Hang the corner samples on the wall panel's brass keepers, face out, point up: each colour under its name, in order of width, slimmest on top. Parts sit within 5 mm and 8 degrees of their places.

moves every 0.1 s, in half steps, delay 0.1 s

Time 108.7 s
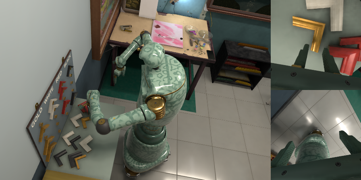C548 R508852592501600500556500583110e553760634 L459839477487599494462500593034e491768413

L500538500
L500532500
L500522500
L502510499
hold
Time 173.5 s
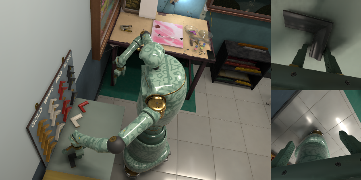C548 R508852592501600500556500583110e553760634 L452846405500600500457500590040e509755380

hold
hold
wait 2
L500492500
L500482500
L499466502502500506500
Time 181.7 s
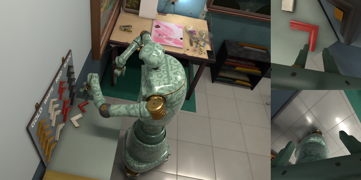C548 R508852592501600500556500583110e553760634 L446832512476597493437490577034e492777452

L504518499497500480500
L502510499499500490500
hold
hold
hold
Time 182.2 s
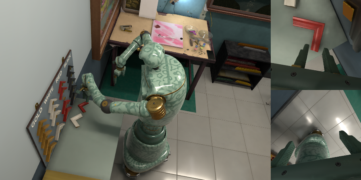C548 R508852592501600500556500583110e553760634 L446836512489599491436500577034e492776456

hold
L499516498500498500500
L499532498500496500500
L499540498
L500538500
L502530499
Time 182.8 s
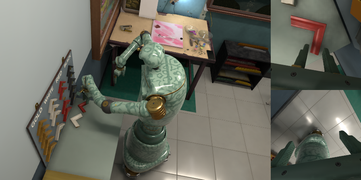C548 R508852592501600500556500583110e553760634 L446842511490599491435500576034e494779458

L502520499
L500510500
hold
hold
hold
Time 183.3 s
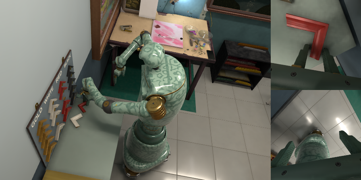C548 R508852592501600500556500583110e553760634 L446846511489599491435500576034e495780459

hold
L502500499500500500466
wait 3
L500498500
L500492500
L500482500501500502500
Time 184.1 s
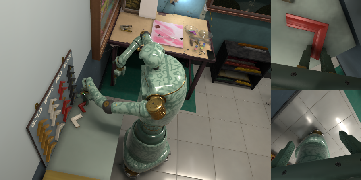C548 R508852592501600500556500583110e553760634 L446846511489599491435500576022e495780459

L499466498500500506500
L498454499500500515500
L495448495502500524500
L495448489504502532500e485490442
L495446483503502536500e485488438
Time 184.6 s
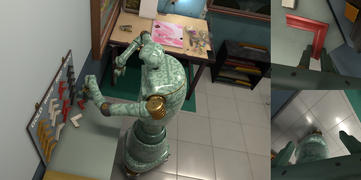C548 R508852592501600500556500583110e553760634 L445834510472596493437487576022e492778449

L494442477504500538500
L494440470504500538500
L495440466504500538500
L494438462502500539500
L492438461502502539500
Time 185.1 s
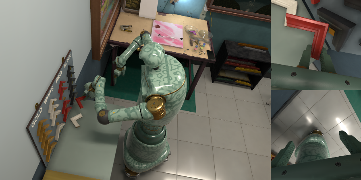C548 R508852592501600500556500583110e553760634 L443820503443582497445465576022e490776436

L491438457502502537500
L490436455503500536500
L488436454504500538500
L486438454504500540500
L484442455504500538500
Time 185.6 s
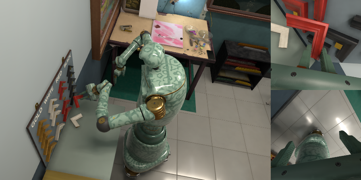C548 R508852592501600500556500583110e553760634 L440802491416554500464444574022e491773418

L482442457504500538500
L483444459502500539500
L481446461502500539500
L481450466504502538500e509482464
L482454470504502538500e507484471
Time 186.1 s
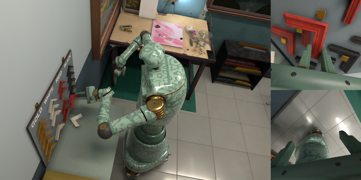C548 R508852592501600500556500583110e553760634 L435787480402522502487433573022e494770407

L484460477504500538500e507492480
L483464482504500538500e505498488
L482476488504500532500e503500495
L484488494502500522500
L491494498501500512500
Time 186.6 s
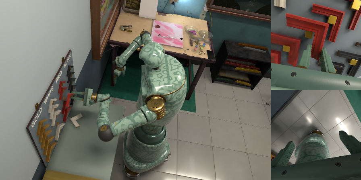C548 R508852592501600500556500583110e553760634 L430779476400492503508429570022e495769404

L498498501
hold
hold
L478504504
L458508505
L456506505
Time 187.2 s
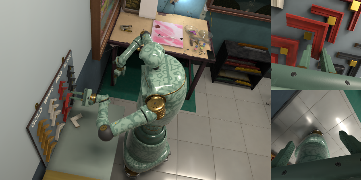C548 R508852592501600500556500583110e553760634 L428780476401490503509429570022e494769405

L468502504
L484504502
L492510502
L494514502
L496514499
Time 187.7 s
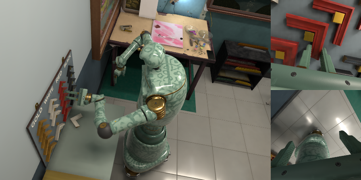C548 R508852592501600500556500583110e553760634 L422782477401490503509429570022e493769408

hold
hold
hold
L496504499500500500510
L498502501
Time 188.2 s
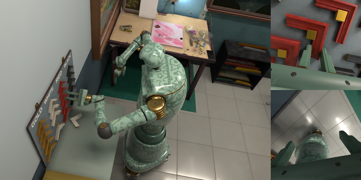C548 R508852592501600500556500583110e553760634 L422783477401489503510430570025e493769408

L500500500
L504496501
L512496499
L520498497499500498500e502498493
L534502495498500492500e505498488
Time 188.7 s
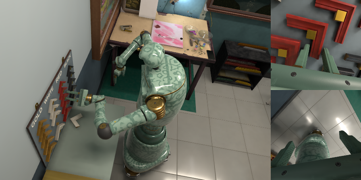C548 R508852592501600500556500583110e553760634 L424783477401490503509430570032e493769407

L544504495498498486500e508502483
L546510494496498478500
L540516496494498469508
L534524497495498464500
L529530501495498464500
